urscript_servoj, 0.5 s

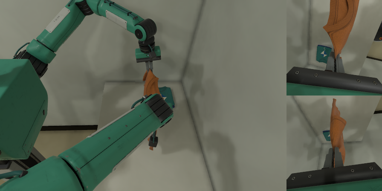R joints 131 24 -129 92 -27 44 -57, 635 -15 505, 11 58 -81, -99 0 -14, 4. L joints 131 39 -123 93 116 -77 -45, 635 238 506, 15 -4 -99, -99 0 -15, 3. Torso joints 774. Base. Camera 553 -399 1018, 6 68 -73, 100 -5 4
servoj([2.2889, 0.4106, -2.2545, 1.5978, -0.4633, 0.7633, -0.9993]) # right
rq_move(245) # right
servoj([2.2882, 0.6788, -2.1447, 1.6291, 2.0233, -1.3430, -0.7920]) # left
rq_move(249) # left
set_torso([0.774])
set_base([0.000, 0.000, 0.0000])

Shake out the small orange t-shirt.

servoj([2.2885, 0.4107, -2.2546, 1.5991, -0.4638, 0.7620, -0.9991]) # right
rq_move(240) # right
servoj([2.2875, 0.6795, -2.1448, 1.6309, 2.0224, -1.3420, -0.7912]) # left
rq_move(255) # left
set_base([0.000, 0.000, 0.0001])
